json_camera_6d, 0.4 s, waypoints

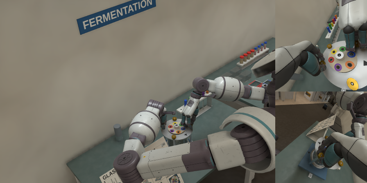R 324 199 1748, 12 83 55, -76 43 -48, 12, tips 14 42 152, 36 73 154, 7 76 154. L 153 207 1771, 11 83 55, -11 56 -82, 13, tips 28 -42 152, 35 -80 155, 8 -72 153. Base. Camera 1378, -12 -82 -55
{"right": {"position": [0.324, 0.199, 1.748], "rotation": [0.635, 0.360, -0.684, -0.763, 0.430, -0.482], "gripper": 0.012, "thumb": [0.014, 0.042, 0.152], "index": [0.036, 0.073, 0.154], "middle": [0.007, 0.076, 0.154]}, "left": {"position": [0.153, 0.207, 1.771], "rotation": [0.988, -0.030, -0.149, -0.106, 0.562, -0.820], "gripper": 0.013, "thumb": [0.028, -0.042, 0.152], "index": [0.035, -0.080, 0.155], "middle": [0.008, -0.072, 0.153]}, "base": [0.000, 0.000, 0.000]}

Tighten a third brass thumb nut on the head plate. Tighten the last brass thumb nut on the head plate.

{"right": {"position": [0.324, 0.198, 1.747], "rotation": [0.635, 0.360, -0.684, -0.763, 0.430, -0.482], "gripper": 0.015, "thumb": [0.014, 0.041, 0.152], "index": [0.036, 0.074, 0.154], "middle": [0.006, 0.077, 0.154]}, "left": {"position": [0.156, 0.206, 1.770], "rotation": [0.989, -0.032, -0.145, -0.102, 0.563, -0.820], "gripper": 0.016, "thumb": [0.028, -0.040, 0.152], "index": [0.034, -0.081, 0.155], "middle": [0.008, -0.073, 0.153]}, "base": [0.000, 0.000, 0.000]}
